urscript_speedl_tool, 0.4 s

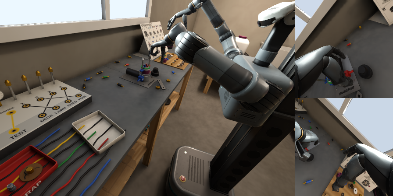R 226 147 1073, 0 100 0, -95 0 31, 96, tips 17 -13 122, 29 106 123, 6 107 125, -18 107 121. L 95 317 918, -6 100 -8, 92 2 -38, 48, tips 17 -2 124, 28 -90 125, 6 -44 75, -13 -40 66. Base. Camera 442, 8 57 82, 99 -13 0

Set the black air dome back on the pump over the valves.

speedl(in_tool([0.000, 0.000, 0.000, 0.00, 0.00, 0.00]), a=5) # right
rq_move(0) # right
set_thumb([0.000, 0.000, 0.000]) # right
set_index([0.000, 0.000, 0.000]) # right
set_middle([0.000, 0.000, 0.000]) # right
set_ring([0.000, 0.000, 0.000]) # right
speedl(in_tool([0.068, 0.016, 0.090, -0.05, 0.19, 0.15]), a=5) # left
rq_move(128) # left
set_thumb([0.000, 0.000, 0.000]) # left
set_index([0.000, 0.000, 0.000]) # left
set_middle([0.000, 0.000, 0.000]) # left
set_ring([0.000, 0.000, 0.000]) # left
set_base([0.000, 0.000, 0.000])
